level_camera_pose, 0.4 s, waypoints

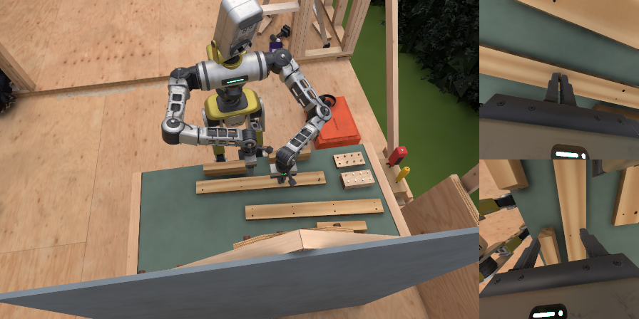R -3 1186 695, 0 100 0, 13 0 -99, 78. L 137 1234 639, 0 100 0, -99 0 -12, 6. Base. Camera 1317, -3 85 52, 100 4 0
R499796424500600500513500401078 L534808410500600500401500488006 B500500500

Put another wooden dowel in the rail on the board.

R499796424500600500512500401078 L534810411500600500401500488000 B499500500
